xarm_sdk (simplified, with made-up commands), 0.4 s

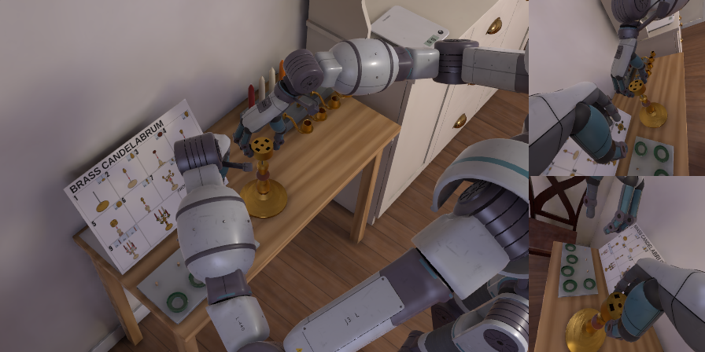R 649 104 226, -4 1 -100, 58 82 -2, 51, tips 21 21 153, 29 93 155, 5 91 154. L 616 291 308, 0 -1 -100, -65 76 0, 44, tips 21 -26 153, 30 -90 154, 6 -90 154. Base. Camera -68 888 1485, 41 -45 -79, -75 -67 -1
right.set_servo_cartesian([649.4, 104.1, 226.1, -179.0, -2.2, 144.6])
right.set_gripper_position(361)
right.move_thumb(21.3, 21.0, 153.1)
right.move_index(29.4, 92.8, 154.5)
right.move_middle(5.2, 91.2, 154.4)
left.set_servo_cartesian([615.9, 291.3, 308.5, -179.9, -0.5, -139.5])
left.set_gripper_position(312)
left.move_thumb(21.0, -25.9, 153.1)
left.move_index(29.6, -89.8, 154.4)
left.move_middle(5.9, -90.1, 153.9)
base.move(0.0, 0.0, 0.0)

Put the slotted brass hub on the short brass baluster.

right.set_servo_cartesian([649.6, 103.5, 217.1, -179.0, -2.2, 144.6])
right.set_gripper_position(256)
right.move_thumb(23.3, 46.8, 147.9)
right.move_index(29.0, 73.8, 150.6)
right.move_middle(5.7, 82.4, 152.2)
left.set_servo_cartesian([615.8, 291.2, 308.5, -179.9, -0.5, -139.5])
left.set_gripper_position(314)
left.move_thumb(20.9, -26.0, 153.1)
